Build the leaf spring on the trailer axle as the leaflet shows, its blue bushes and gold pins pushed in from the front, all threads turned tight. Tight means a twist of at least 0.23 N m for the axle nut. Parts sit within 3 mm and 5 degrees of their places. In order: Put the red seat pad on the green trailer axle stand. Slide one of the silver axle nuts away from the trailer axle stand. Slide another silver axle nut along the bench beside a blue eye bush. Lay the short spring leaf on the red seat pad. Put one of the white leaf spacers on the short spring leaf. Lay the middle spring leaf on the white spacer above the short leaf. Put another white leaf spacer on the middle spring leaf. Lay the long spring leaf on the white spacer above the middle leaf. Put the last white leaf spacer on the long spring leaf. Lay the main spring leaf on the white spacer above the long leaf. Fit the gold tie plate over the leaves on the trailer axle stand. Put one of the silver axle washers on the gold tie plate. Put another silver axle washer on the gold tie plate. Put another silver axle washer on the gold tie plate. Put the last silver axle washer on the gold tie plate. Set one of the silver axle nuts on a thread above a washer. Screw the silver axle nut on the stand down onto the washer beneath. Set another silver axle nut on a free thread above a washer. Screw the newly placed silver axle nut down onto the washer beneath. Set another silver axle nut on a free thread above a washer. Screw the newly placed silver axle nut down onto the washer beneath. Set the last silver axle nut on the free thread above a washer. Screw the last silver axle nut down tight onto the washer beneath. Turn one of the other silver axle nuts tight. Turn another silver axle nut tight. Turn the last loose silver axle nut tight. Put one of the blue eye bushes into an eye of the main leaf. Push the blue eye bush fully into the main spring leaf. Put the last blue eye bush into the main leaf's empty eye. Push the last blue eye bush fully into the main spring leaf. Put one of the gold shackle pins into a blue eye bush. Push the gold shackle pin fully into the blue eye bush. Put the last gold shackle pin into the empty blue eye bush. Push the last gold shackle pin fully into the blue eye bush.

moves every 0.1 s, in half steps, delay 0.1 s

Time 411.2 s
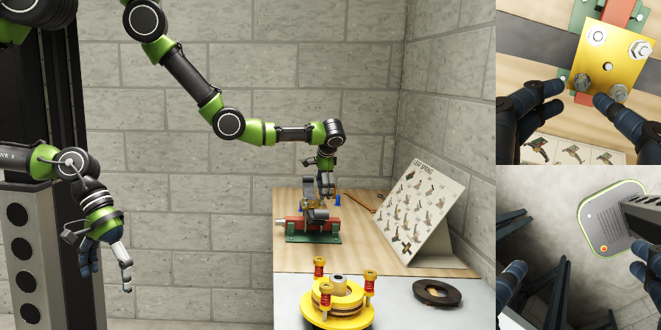C513 R428606438499600501417499555103t500439645i512559647m488559647e330529448 L567606588501600498479502598027t500523646i512478646m488479646e485539562

L494500504498460500500
hold
hold
hold
hold
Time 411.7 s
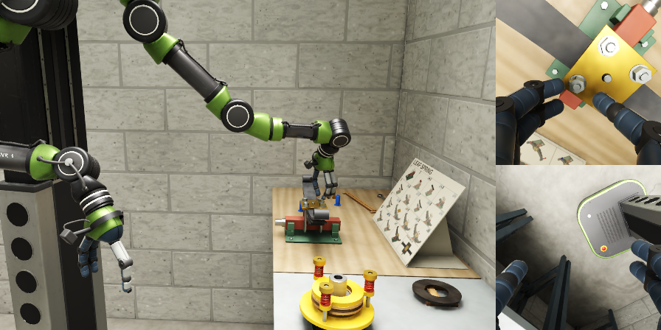C513 R427606438499600501417499555103t500439645i512559647m488559647e329528448 L567607590501600497450503587027t500523646i512478646m488479646e491534564

L498508498500484500500
L498518498500470500500
L498528498500464500500
L498532498500468500500
L498530498
